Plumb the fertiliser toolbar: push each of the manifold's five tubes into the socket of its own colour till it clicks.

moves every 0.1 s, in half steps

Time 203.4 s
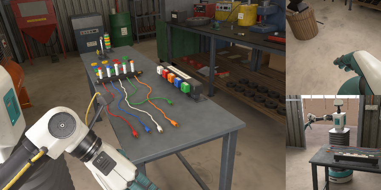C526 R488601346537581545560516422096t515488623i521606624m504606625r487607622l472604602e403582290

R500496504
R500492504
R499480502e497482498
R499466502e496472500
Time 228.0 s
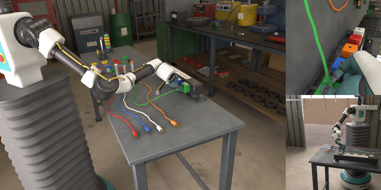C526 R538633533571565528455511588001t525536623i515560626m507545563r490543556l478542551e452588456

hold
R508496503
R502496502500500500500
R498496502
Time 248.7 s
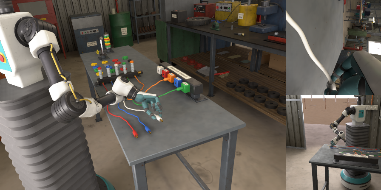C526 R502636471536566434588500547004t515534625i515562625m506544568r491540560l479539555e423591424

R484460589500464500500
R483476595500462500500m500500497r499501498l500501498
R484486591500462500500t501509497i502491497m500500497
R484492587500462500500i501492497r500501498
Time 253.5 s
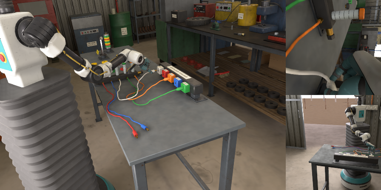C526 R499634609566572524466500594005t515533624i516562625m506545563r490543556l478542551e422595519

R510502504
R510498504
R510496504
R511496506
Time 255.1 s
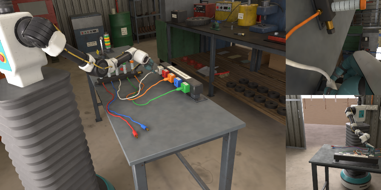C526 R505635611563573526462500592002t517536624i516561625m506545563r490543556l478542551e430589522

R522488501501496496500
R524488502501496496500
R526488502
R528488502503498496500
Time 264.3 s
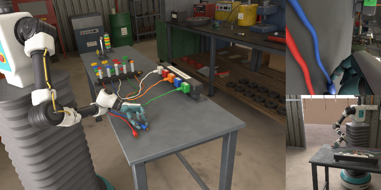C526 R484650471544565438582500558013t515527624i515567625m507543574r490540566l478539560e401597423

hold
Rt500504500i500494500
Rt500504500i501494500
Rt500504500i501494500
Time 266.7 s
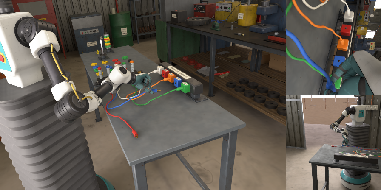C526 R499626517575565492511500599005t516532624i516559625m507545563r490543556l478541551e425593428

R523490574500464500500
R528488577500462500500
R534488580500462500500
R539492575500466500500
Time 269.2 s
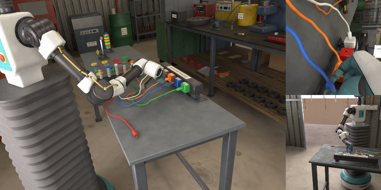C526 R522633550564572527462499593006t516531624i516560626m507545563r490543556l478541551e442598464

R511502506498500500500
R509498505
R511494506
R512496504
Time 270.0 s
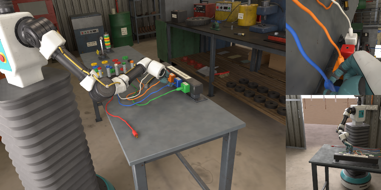C526 R526635552564572526462500593005t517532624i516559625m507545563r490543556l478541551e444597468

Rt500521493i503480492
R504494503t502533485i506469484m500500501r500500501
R510492502500498500500t503540479i508462477
R514492502500496500500
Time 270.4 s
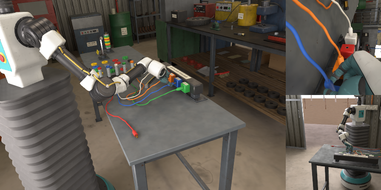C526 R526634552563573526462500592004t517533624i516559625m507545563r490543557l478542551e445597469

R518490503500496498500i508461476m500500499r500501499
R523490506500496498500
R523494508500496500500
R523492508500496498500
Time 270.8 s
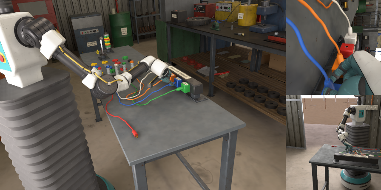C526 R528634552562573528459499591003t518534623i516560625m507545563r490543556l478541551e447595471

R523490508
R525492506501498496500t502537480
R527494506
R525494506501500496500
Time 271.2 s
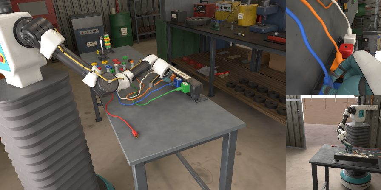C526 R530633553561573530457499590001t524537622i516562626m507545563r490543556l478541551e449593472

R523494508
hold
R519498507
hold
hold
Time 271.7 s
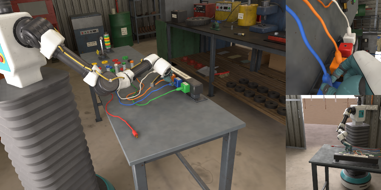C526 R531633553561573530456499590000t527538622i516561626m507545563r490543556l478541551e449593473

R508498503500500498500t496518493i504477491
R500496502t499500500i500499500
R498498502500502500500t500498500i499502500
Rt499497500i498504500
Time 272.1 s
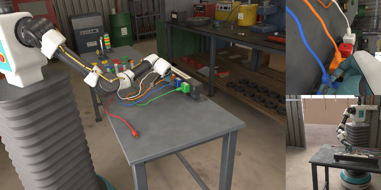C526 R531633553561573531456499590003t528536622i516563626m507545563r490543556l478541551e449593472

R492500499501504496500t499497500i499504500
R484500498503506492500
R478502497504510488500
R476504496504512488500t498498500m500500502r500499501l500499501
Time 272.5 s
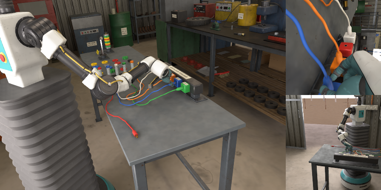C526 R529634552566570529460500592008t527533622i515567626m507545563r490543556l478541551e446596469

R480504497504510490500t497498501m500499503r500499502
R486502498503506492500
Rt495498501m500498503r500499504l501498502
Rt494497501i500499499m500498504r500499504l501499505
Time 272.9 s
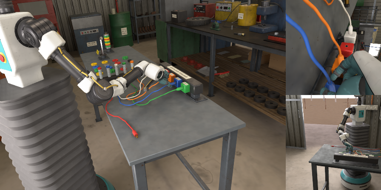C526 R526635552570566527464500593009t523531623i515567626m507543566r490542558l478540552e441599466

Rt493497501m499500506r500500504
Rt495498501m499501505r500500503l500500503
Rt496503500i500495500m499502505r500499505l500500504
Rt498504500i500496500
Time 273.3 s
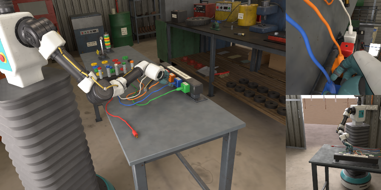C526 R527635552570566527464500593011t516529624i515566625m506543572r490541564l478539558e441599466

Rt499505500i500495500
Rt500504500i501495500m500500501
Rt500499500i500497500
Rt501513496i502487496m500500499r500500498l501500499
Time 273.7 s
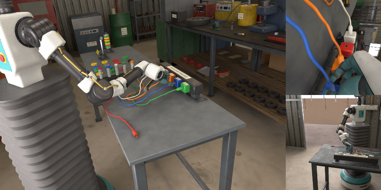C526 R526635552570566527464500593006t515531625i516562626m506544574r490541566l478539560e441599466

Rt503527489i505474488m500500497r500500497l501500497
Rt504537481i507465480
Rm500500497r500500497l501500497
Rt504537482i507466481m500500497r500500497l501500497
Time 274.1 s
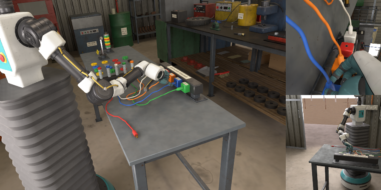C526 R527635552570566527464500593003t515534624i516560625m506544571r490540564l479539557e442599466

Rt505536482m500500497r500500497
Rm500500497r500500497l500500498
Rm500500497r500500497l500500498
hold
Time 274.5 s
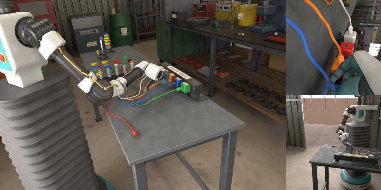C526 R527635552570566527464500593003t515534624i516560625m506544567r491540559l479539554e441599466

R498492500m500500497r500501497l500501498
R502490498
R506490499500498500500m500500497
R510488500500496498500m500501498r499501499l500501499
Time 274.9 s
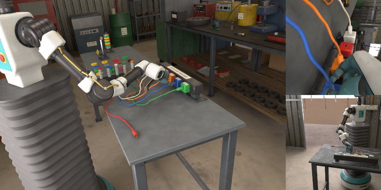C526 R527634552570566527464500593003t516534624i516560625m506544564r491541557l479540552e442598466

R514490502500496498500
R517492505500496498500
R521494505500496498500r500502499l500501499
R523494506500496498500
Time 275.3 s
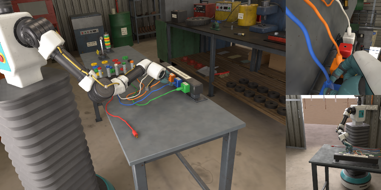C526 R527633552569566530461500592003t518534624i516560625m506545563r490542556l478541551e444597467

R525496508500496498500
R525496508
R525496508501498496500
R525496508
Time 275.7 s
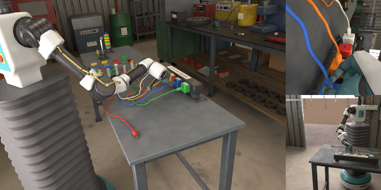C526 R528633552568567532458499591003t522535623i516560625m506545563r490543556l478542550e446596468

hold
hold
hold
R522498503t496535481i507463479
R522498501501500496500
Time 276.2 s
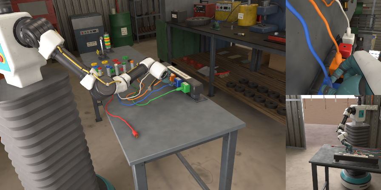C526 R529633552567566532457499590001t525536623i516560625m506545563r490543556l478542550e446595468

R524498500501498496500
hold
R524498500498500498500
hold
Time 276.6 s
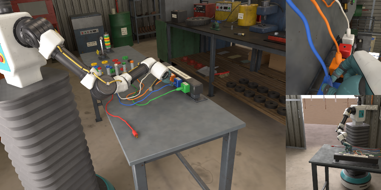C526 R530633552567566534455499590000t525538622i516562625m506545563r490543556l478542550e447594468

R524500502
R524500504501502496500
hold
R523500506
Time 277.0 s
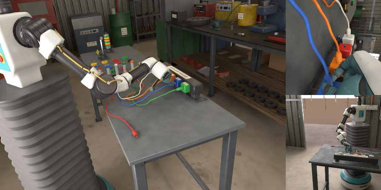C526 R530633552566566535454499589000t526540621i516564626m506545563r490543556l478542550e448594468

hold
hold
R510498504500502498500t496524489i506467485
R500496500t498508497i501488497
R498498500500502500500t500499500i500501500
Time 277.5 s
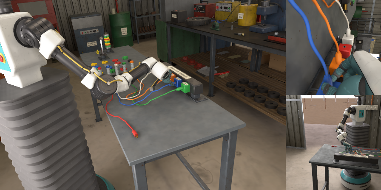C526 R530633552566566535454499589000t526540622i515563626m506545563r490543556l478542550e447594467

Rt500498500i500504500
R490500500500504498500t500497500i501504500
R478502499500508498500
R466506497498512500500i500501500
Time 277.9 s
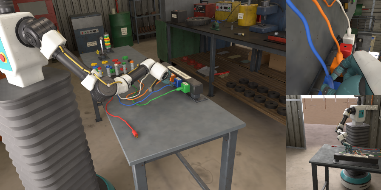C526 R529634551568566533457499590005t526536622i516568626m506545563r490543556l478542550e445596465

R462506494498514498500i500499500
R468506495500512498500t498497501m500499502r500499502l500499501
R478504497500508498500t494494502i500498500m500499506r500498504l500499503
R490500498t492493502r500496505l501498506
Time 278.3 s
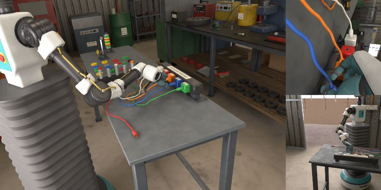C526 R523635550570565527464500593006t525535622i516568626m506544564r490543557l478541551e439600463

Rt492495502m500498505r500498506l501499504
Rt495497501m500498504r500500504
Rt497498500m500499504r500501503l500500502
R496496501t498505500i500494500m500501504r500500504l500499504
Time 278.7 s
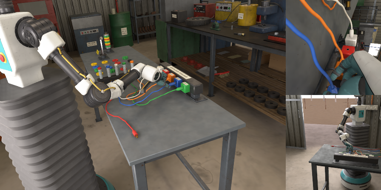C526 R523636550571565527465500594011t516528624i516567626m506542571r490541563l479540556e439600463

Rt499505500m500502503
Ri500493499r500500502
Rt500504500i501493500
Rt500504500i501494500
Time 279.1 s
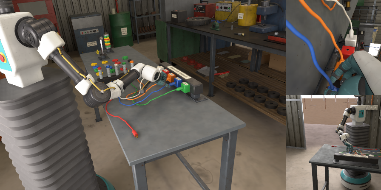C526 R522636550571565527465500594003t515533624i516559626m506544574r490540566l478539560e439600463

Rt500504500i501495500
Rt500504500i501493499
Rt499504500
Rt499505500i500494499
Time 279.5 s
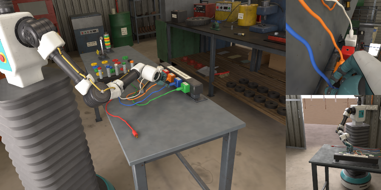C526 R522636550571565527465500594000t515537625i517555626m506544574r490540566l478539560e439600463

Rt500506499i500498499
Ri500497499
Rt501515495i502485495m500500499r500500498l501500499
Rt502526490i504476490m500500497r500500497l501500497
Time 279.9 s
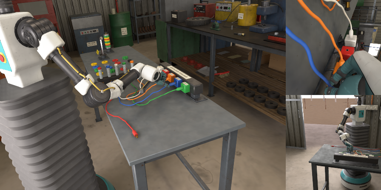C526 R522635550571565527465500594000t515536626i516553626m506544574r490540566l479539559e439600462

Rt503533485i506469484
Rm500500497r500500497l501500497
Rt503532485m500500497r500500497l501500497
Rm500500497r500500497
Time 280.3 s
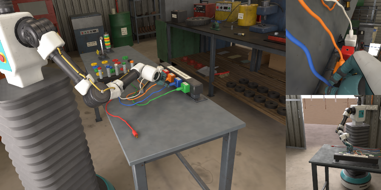C526 R522635550571565527465500594000t515538625i517553626m506544570r490540562l480539556e439600462

Rm500500497r500500497l500500498
Rm500500497r500500497l500500498
Rm500500497
R502498500m500500497r500501498l500501498
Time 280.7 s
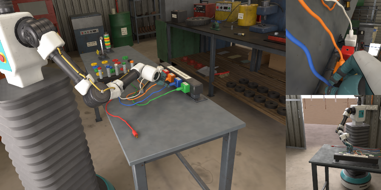C526 R522635550571565527465500594000t515538625i517553626m506544566r491540559l479539553e439600462

R504496501m500500497
R508494501m500501498r499501498
R512494504m500501498r499501499l500501499
R513492506
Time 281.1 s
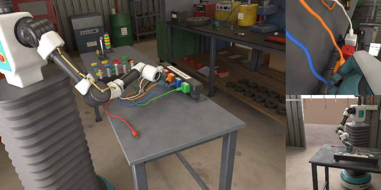C526 R523635550570566527465500594000t516538625i517553626m506545563r490541557l479541551e439600463

R517492509r500501499
R523490510r500501499l500501500
R526490512t502528488i505472487r500502499
R528490513t501523491i503478490m500500501r500501500
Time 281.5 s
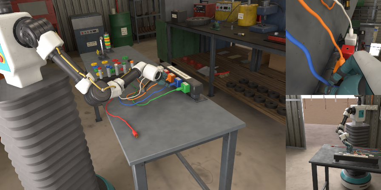C526 R523635550570567526465500594000t516538625i517552626m506545563r490543556l478542551e440599464

R532490515t500517494i502483494m500500502r500500501l500500501
R534490515t500512496i501490496m500499503r500499503l501499502
R534488513t499511497i500490497m500499504r500499504l501498503
R534488513m500499504l501499503
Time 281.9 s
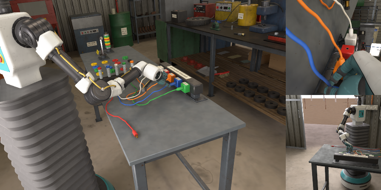C526 R524635550569567526465500594000t517536625i517551625m506544566r490542559l479540554e441599466

R503502505500500500500m500500503r500499503l500499503
hold
R510502504m500500502
Rt500514496i502491497m500500501
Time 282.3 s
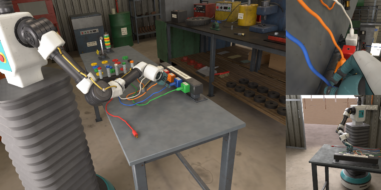C526 R523636551568568526465499594000t517537626i517551626m506544569r490541562l478540556e441599465

Ri502489496
Rt499515495i502488496m500500499r500500499
R505496505t500516494i502487495l501500499
R504496503t499517494i502485494m500500499
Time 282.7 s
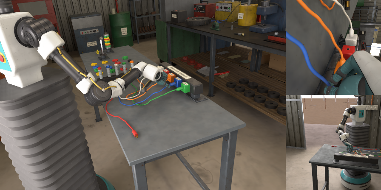C526 R523636551569568526465499594000t517537625i518550625m506544569r490541561l479540555e440599464

R502496502t500520493i503484493m500500499l500501499
R500496502t500522493i503483493m500500499r500501499l500501499
R498496502t500523492i503482492m500500499
R500496502i503483493
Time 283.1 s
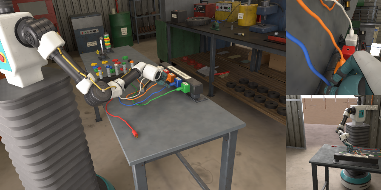C526 R523636550569567526465500594000t517538625i517551626m506544568r490542560l479541554e440600464

Rt500512495i502492496m500500501r500499501l500499501
Rt498497498i498506499m500500505r500498503l500500503
Rt498489499i497515500m500500506r500498504
Rt498487500i497515500m500500505l500500503
